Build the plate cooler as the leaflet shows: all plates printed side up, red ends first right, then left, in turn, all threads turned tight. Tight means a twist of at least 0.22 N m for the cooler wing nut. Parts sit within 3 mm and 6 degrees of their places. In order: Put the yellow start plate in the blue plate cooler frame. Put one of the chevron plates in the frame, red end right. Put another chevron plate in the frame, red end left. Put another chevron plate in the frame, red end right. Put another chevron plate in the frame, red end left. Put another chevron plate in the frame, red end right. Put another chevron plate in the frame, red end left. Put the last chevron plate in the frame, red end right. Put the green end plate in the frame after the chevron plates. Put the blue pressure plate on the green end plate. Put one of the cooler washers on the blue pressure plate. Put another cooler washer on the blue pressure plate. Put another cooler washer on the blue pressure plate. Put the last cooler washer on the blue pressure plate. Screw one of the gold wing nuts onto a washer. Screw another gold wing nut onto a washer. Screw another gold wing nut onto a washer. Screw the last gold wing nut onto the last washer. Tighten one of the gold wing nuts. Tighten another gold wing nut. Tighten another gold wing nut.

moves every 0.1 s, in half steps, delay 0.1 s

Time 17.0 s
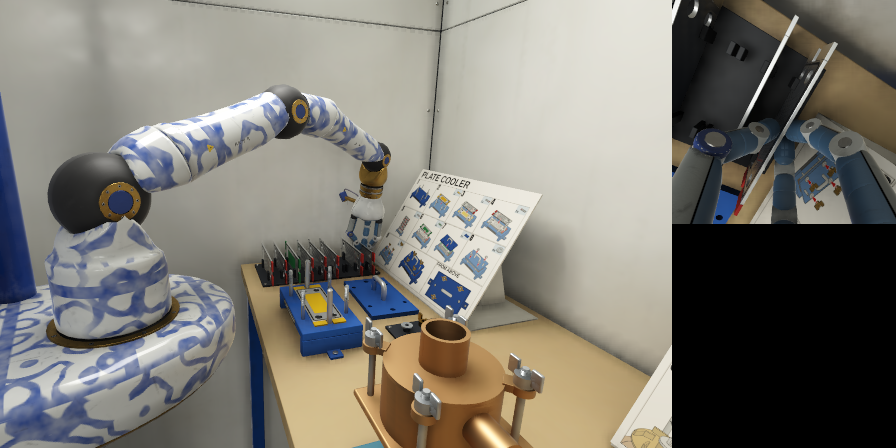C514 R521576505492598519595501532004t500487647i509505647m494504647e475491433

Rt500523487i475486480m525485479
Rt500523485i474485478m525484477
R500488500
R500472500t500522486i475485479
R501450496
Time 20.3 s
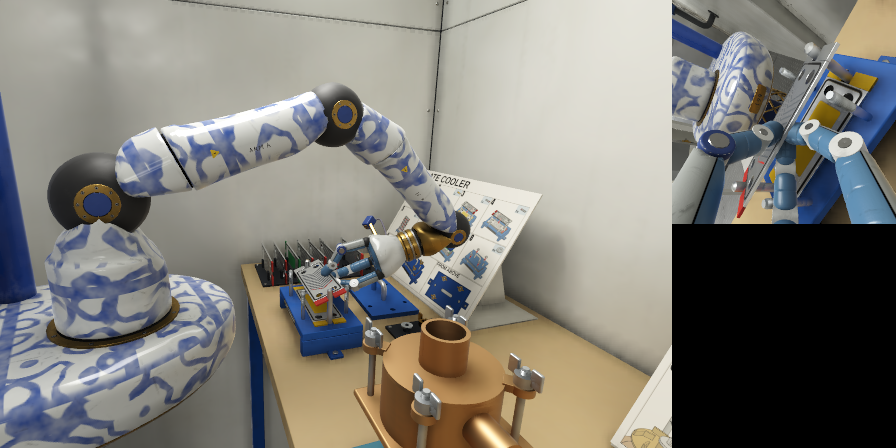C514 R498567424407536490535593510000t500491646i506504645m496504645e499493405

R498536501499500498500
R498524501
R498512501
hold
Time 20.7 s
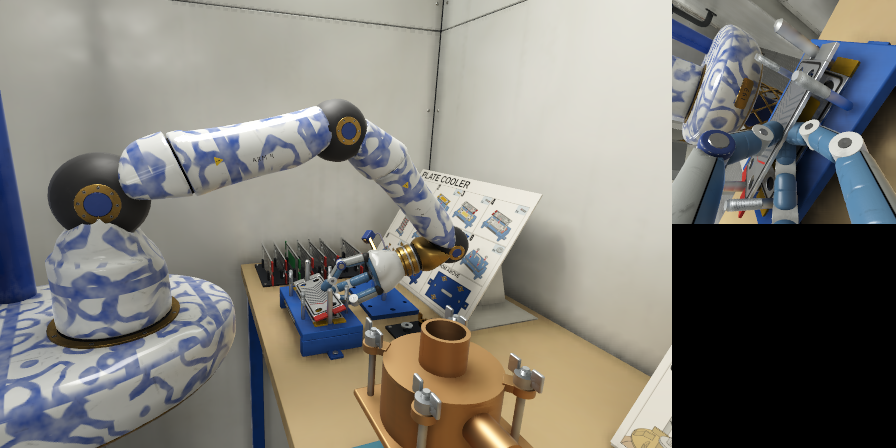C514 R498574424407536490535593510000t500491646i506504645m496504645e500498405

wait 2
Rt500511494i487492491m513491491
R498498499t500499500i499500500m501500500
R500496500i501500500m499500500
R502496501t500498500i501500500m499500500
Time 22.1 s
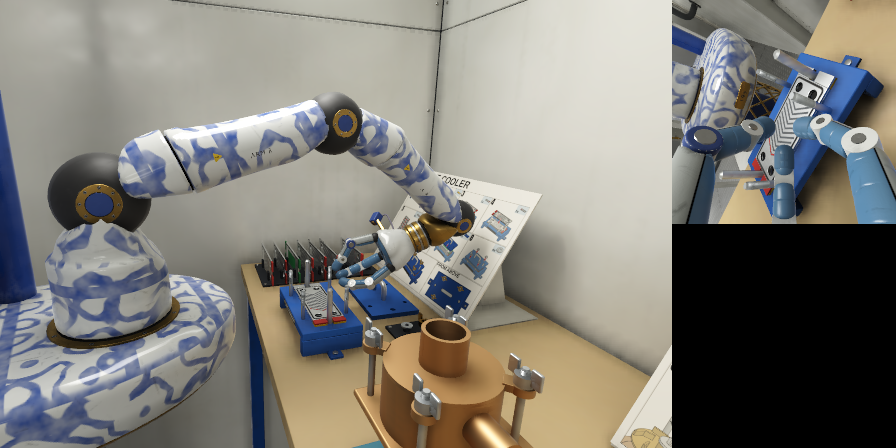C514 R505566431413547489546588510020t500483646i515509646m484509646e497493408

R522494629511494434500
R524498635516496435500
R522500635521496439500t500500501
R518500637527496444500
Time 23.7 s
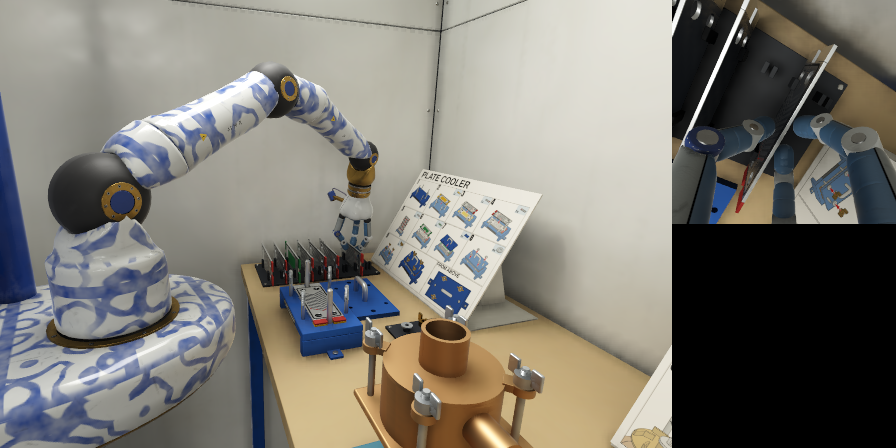C514 R513576503493598520595501532020t500482647i516509647m484509647e471482432

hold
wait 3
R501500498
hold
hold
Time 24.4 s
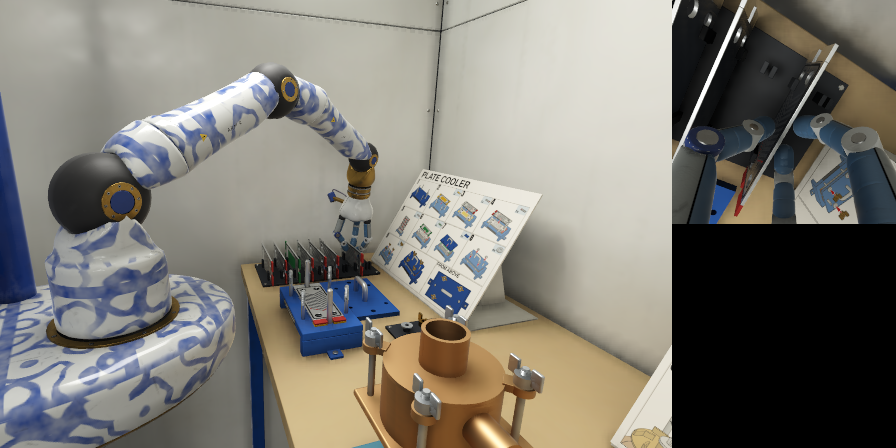C514 R513576503493598520595500532020t500482647i516509647m484509647e471482432

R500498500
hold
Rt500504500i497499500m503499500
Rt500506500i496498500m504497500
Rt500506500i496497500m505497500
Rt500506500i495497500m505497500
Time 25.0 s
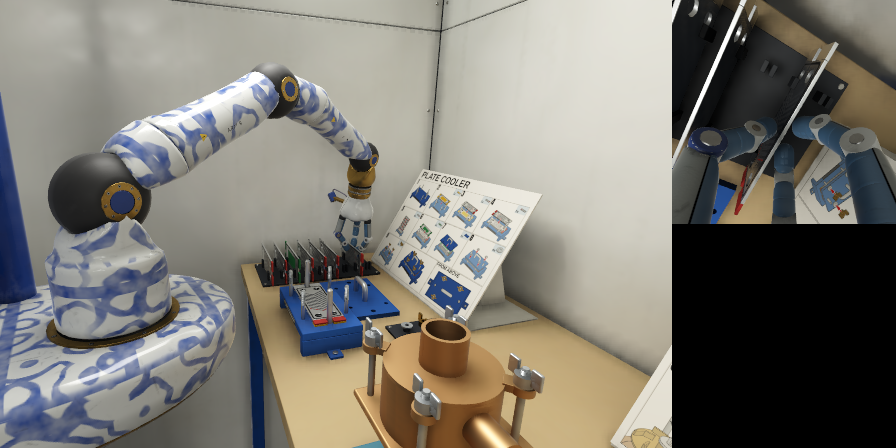C514 R513576502493598520595501532015t500486647i514508647m486508647e471482432

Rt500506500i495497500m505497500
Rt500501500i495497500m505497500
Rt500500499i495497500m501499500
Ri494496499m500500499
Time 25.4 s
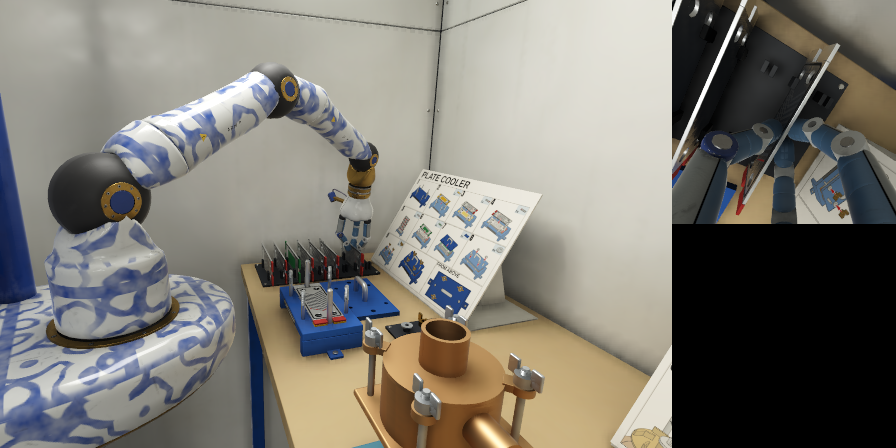C514 R513576502493598520595501532006t500490648i509506648m490506648e471482432

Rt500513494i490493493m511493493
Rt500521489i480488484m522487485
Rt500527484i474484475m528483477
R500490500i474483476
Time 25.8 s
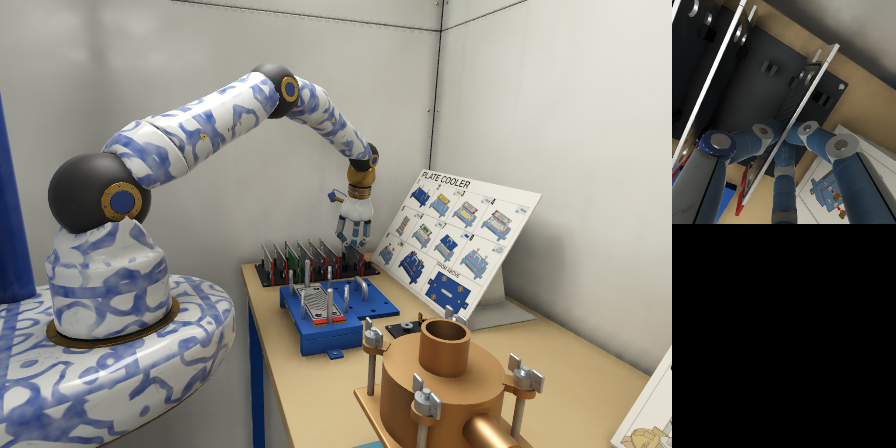C514 R513576502493598520595501532000t500491647i505505647m494505646e471482432

R500478500i475483477
R502460499t500524485i476484478
R502446499
R500432500
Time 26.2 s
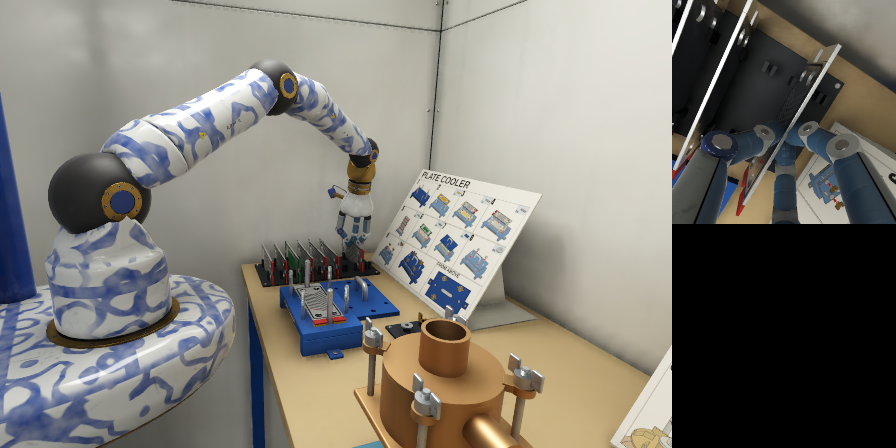C514 R513572502493598520595501532000t500492647i505505646m494505645e470480431

R498428501
R500430500
R500440500
R500456500
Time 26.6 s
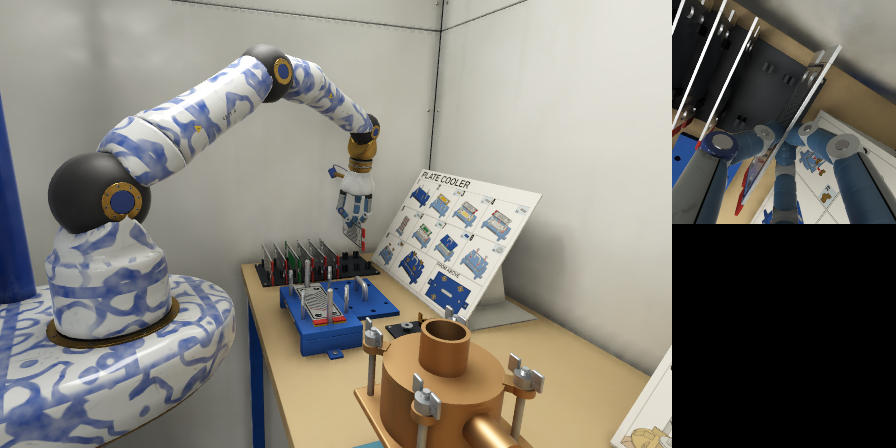C514 R513558502493598520595500532000t500492647i505505646m494505645e468474429

R500472500
R500486500
hold
hold
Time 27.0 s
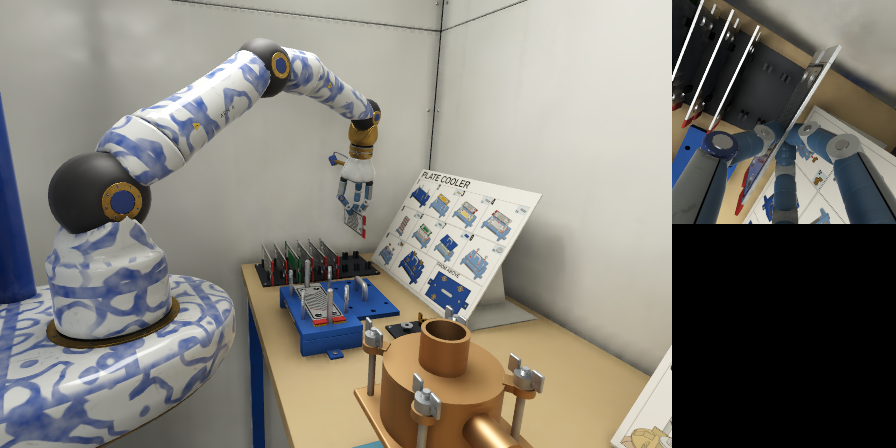C514 R513551503493598520595500532000t500492647i505505646m494505645e468473428

B499497500
B497488500
B493476500
B490466500
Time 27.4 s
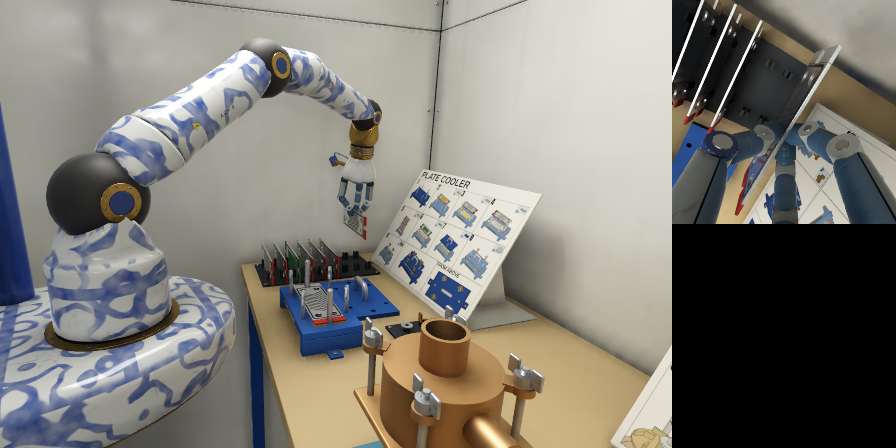C514 R514551500493598520595501532000t500492647i505505646m494505645e468473426

R501496496 B488460500
B488458501
B489462501
B492470500
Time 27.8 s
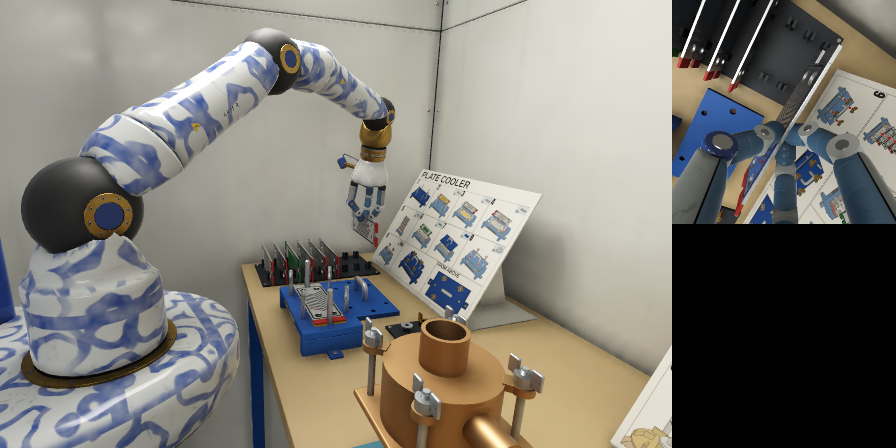C514 R519551483493598520595501532000t500492647i505505646m494505645e474473410

B495481500
hold
hold
hold
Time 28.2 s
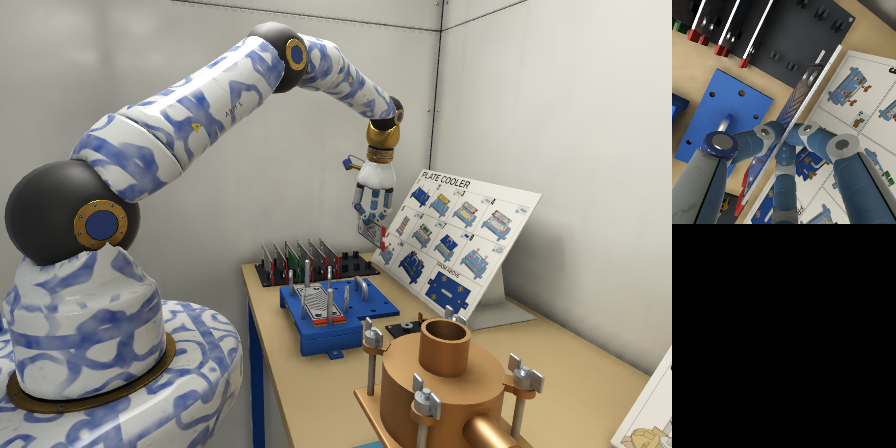C514 R522551476493598520595501532000t500492647i505505646m494505645e476473402

Rt500524484i476484479
hold
hold
R491476492493494498500
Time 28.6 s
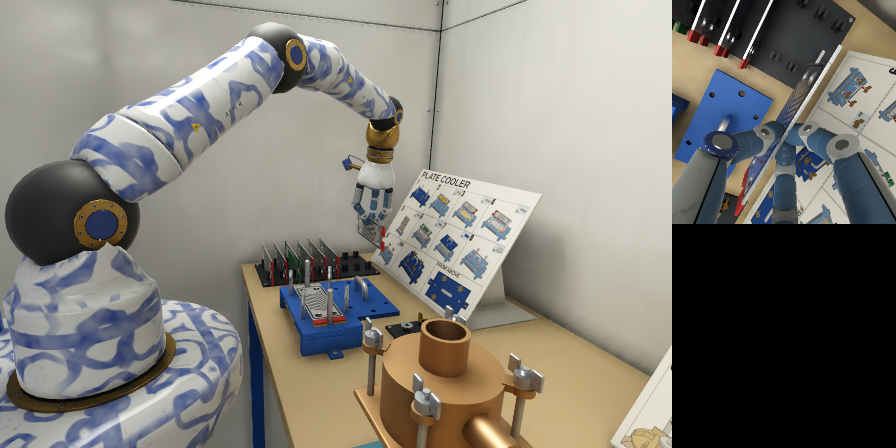C514 R522551476493598520595501532000t500492647i505505646m494505645e476473402

R479456479486486494500
R461458460474474489500i475484477
R447472441462460484500
R440482424451448481500
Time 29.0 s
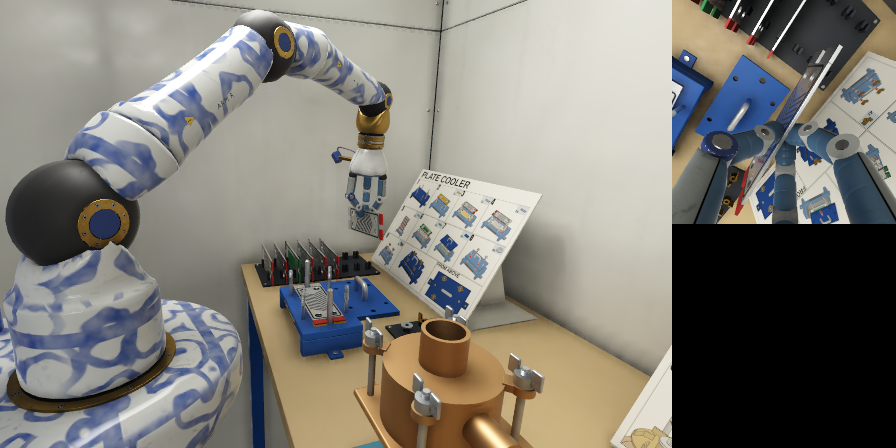C514 R516544470497600506589500545000t500492647i505505646m494505645e472469401

R440484412446440479500t500525484
R445486408444436479500
R452490410444436481500
R462496415445434483500
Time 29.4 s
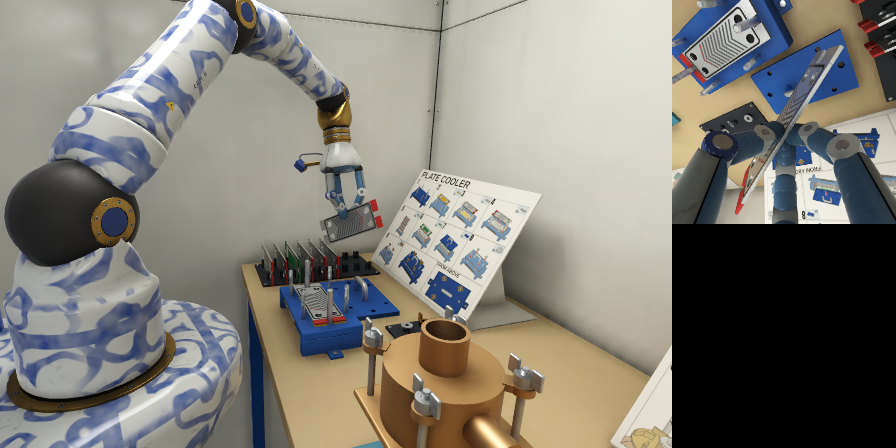C514 R505541451517595472563512577000t500492647i505505646m495505645e459460400

R468502420445432485500
R472506427445432485500
R476508434448432486500
R479512444448430488500
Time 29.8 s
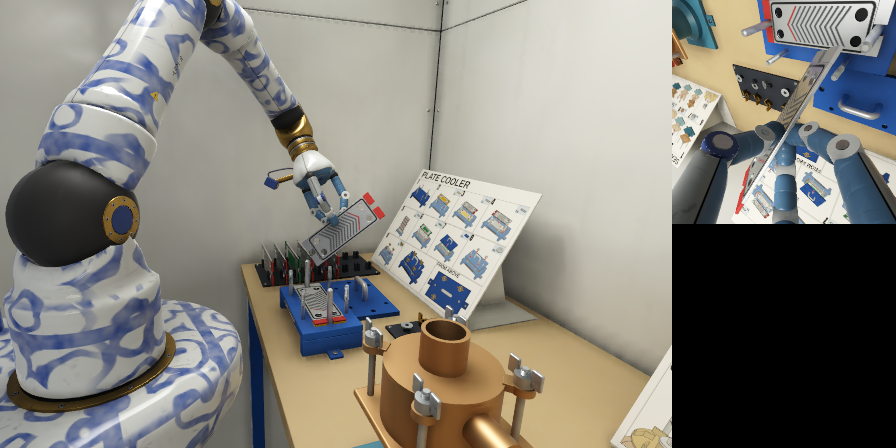C514 R499542434545577455523539589000t500492646i505505646m495505645e447454397

R481516449447430489500
R481520458447430489500
R481524466449430490500
R479528473450430492500
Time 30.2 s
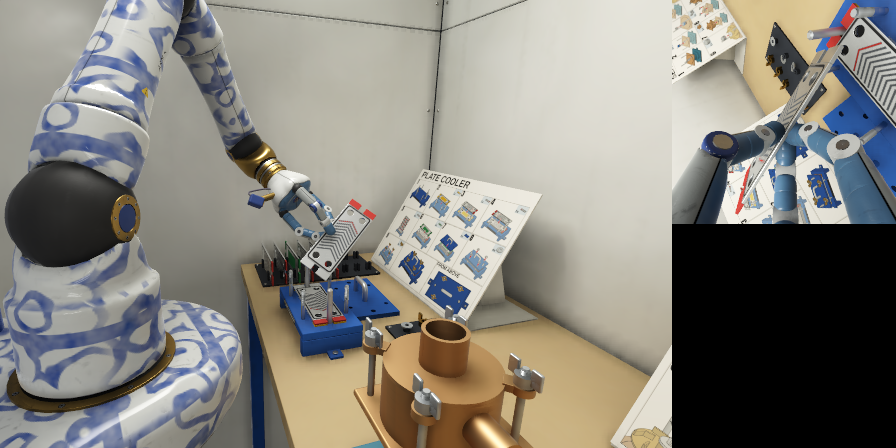C514 R497545424573556461485569571000t500492646i505505646m495505645e439451394

R477530478448432493500
R473534481448432493500
R472536483450432494500
R470534484455438495500
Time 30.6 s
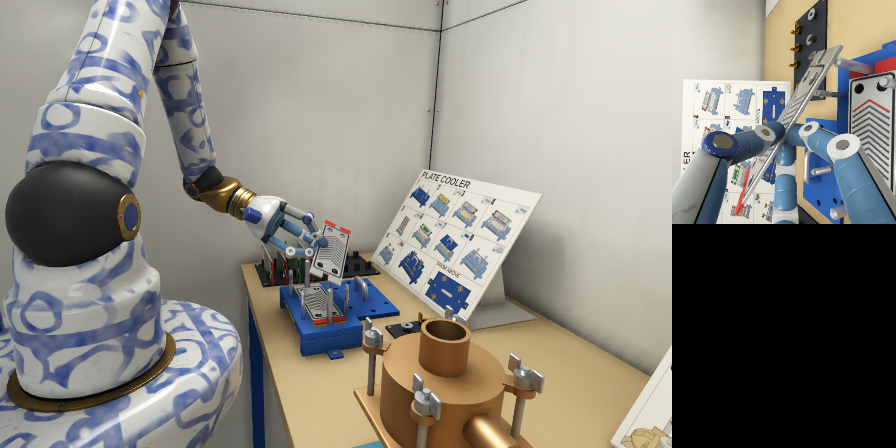C514 R492551420590541485464589526000t500492646i505505646m495505645e433451395

R471530488461448495500
R479524492472464496500
R486516494483478499500
R493506498492488500500
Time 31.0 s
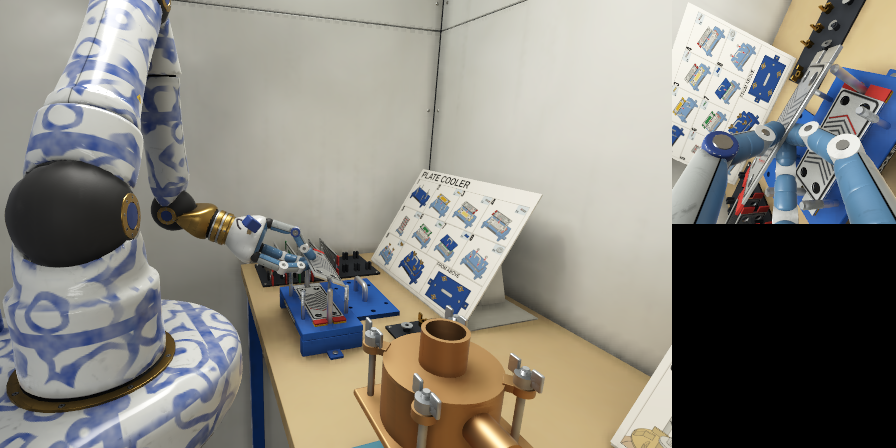C514 R487557419593537507464593490000t500492646i505505646m495505645e429454398

hold
hold
hold
R501506498
R501512498501498498500
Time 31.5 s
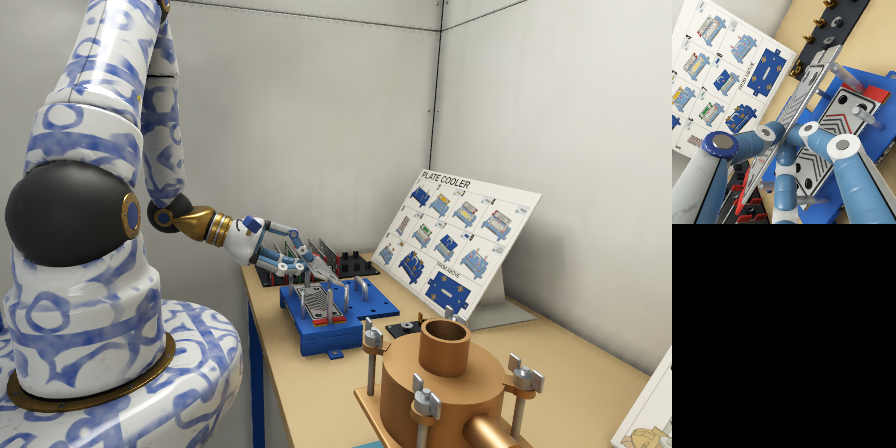C514 R487558419592537509464592487000t500492646i505505646m495505645e428454398

R502520499501496498500
R500524500502496499500
R499524498
R499524498
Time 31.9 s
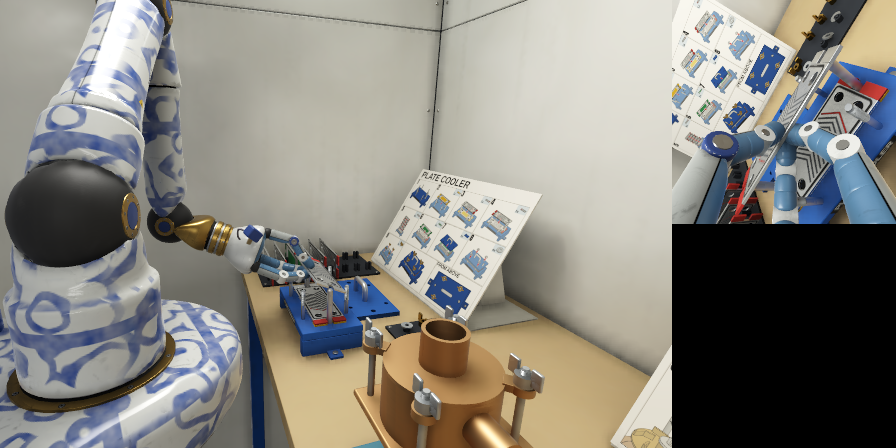C514 R487562419593536511465593487000t500492646i505505646m495505645e428458402

R498528501
R500534500
R500538500t500524485
R500536500
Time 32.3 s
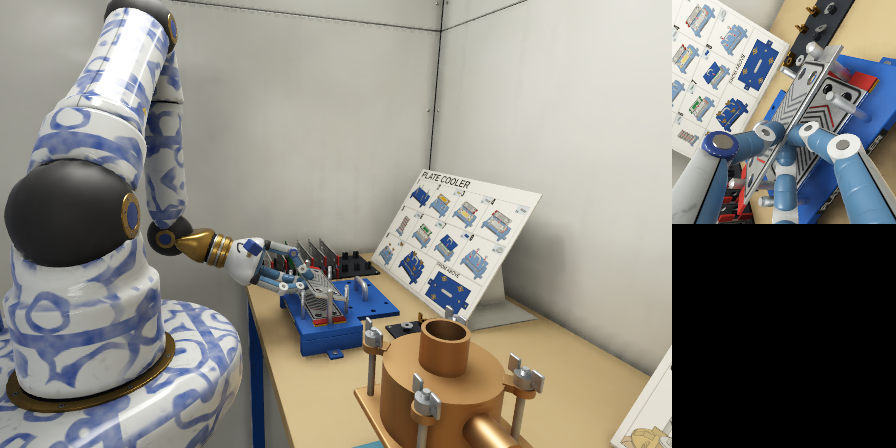C514 R487567419593536512466593487000t500492646i505505646m495505645e427463408

R500528500
R499518498
R499510498
hold
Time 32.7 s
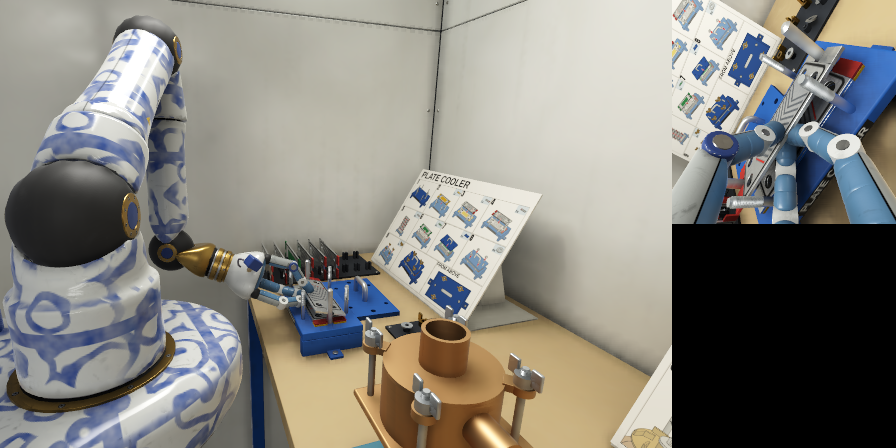C514 R487573419593536512466593487000t500492647i505505646m495505645e426469413

R500500500
hold
Rt500518489i480487484m520487485
R500498500t500506497i493495496m507495496
R500496500t500499500i501500500m499500500
R498496499t500499500i501500500m499500500
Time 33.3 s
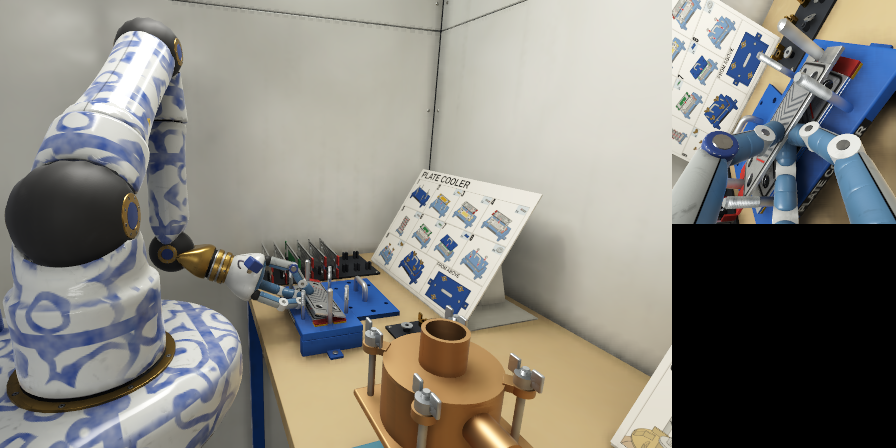C514 R487574419592536512465593487000t500492647i505506646m494506646e426470413

R496496499t500498500i501500499m499500499
R488496495t500498500i501500499m498500499
R479494492t500494500i505501499m495501499
R477484492t500493500i509502500m491502500
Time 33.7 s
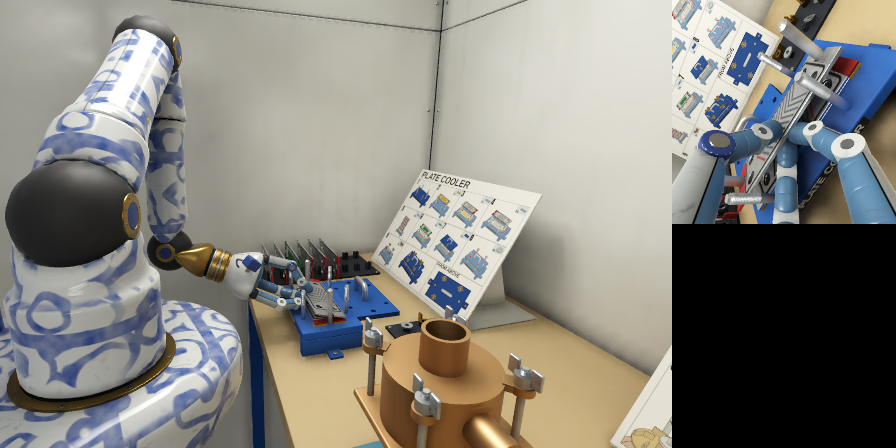C514 R486573418592536512465593487006t500490647i507508647m492508646e426469412

R479468494502504501500i508502500
R490446503511514503500t500497500i505501501
R499432511520526504500m499500501
R508440520531542507500
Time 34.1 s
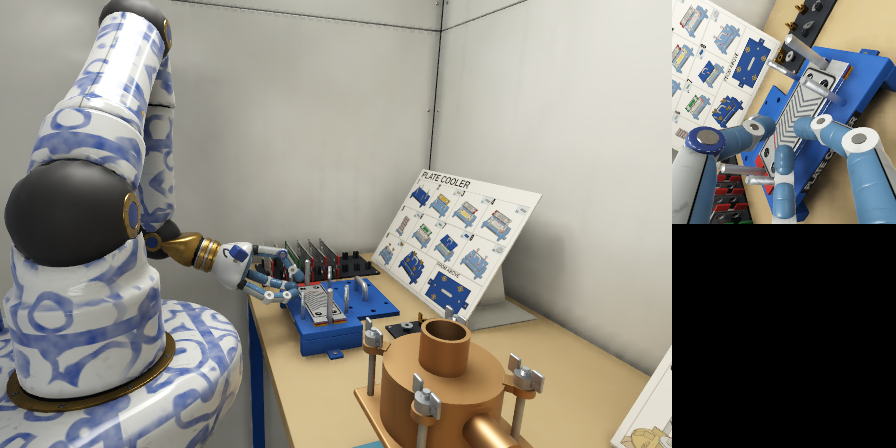C514 R482567417592537509464593492020t500483647i515510646m484510646e425462406

R511458528543554510500
R509472537548560513500
R506478540550564512500
R503480543550566512500
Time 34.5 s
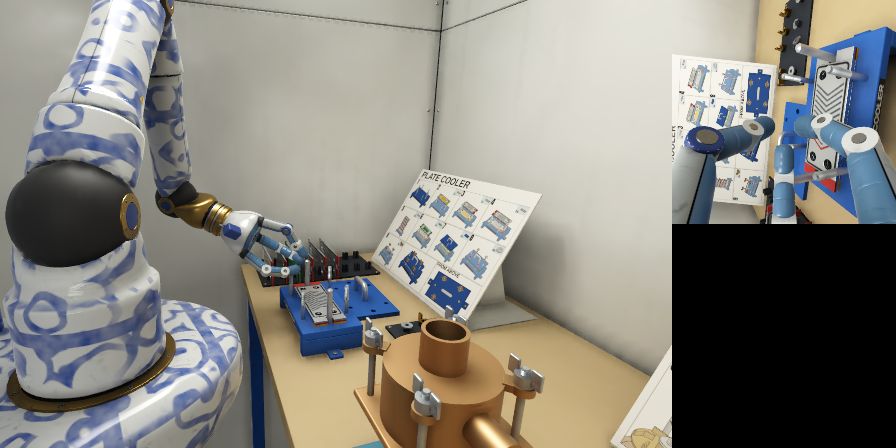C514 R483557422589545488461586532020t500482647i516510647m484509647e430454398

R500484548550566514500
R500488554550564514500
R501490560550566514500
R501494566548566515500
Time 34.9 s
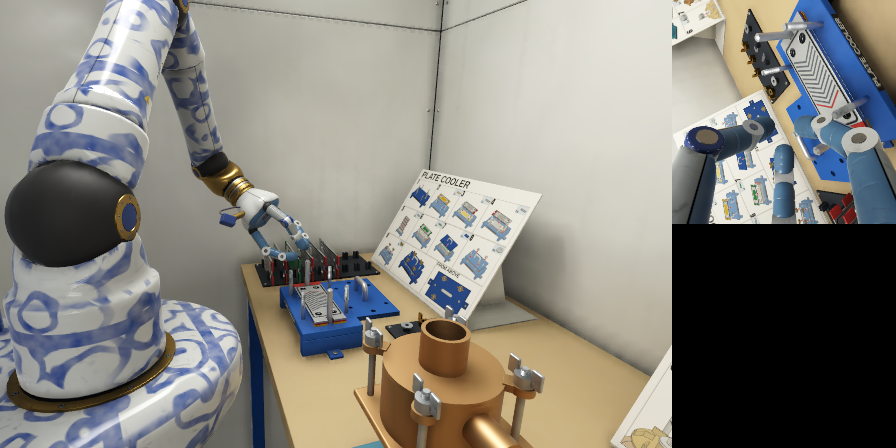C514 R482554432572561467481563575020t500482647i516510647m484509647e436454399

R501498573548566515500
R503502579549566517500
R507506586549566517500
R513510590548564519500
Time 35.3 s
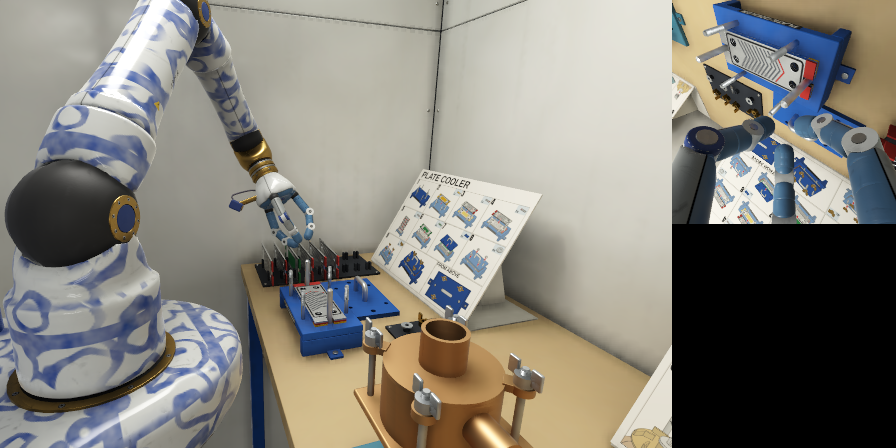C514 R481554447546581463519532593020t500482647i516510647m484509647e442459403

R518514595548564519500
R524518599548566521500
R531522603549566523500
R542528604549564523500
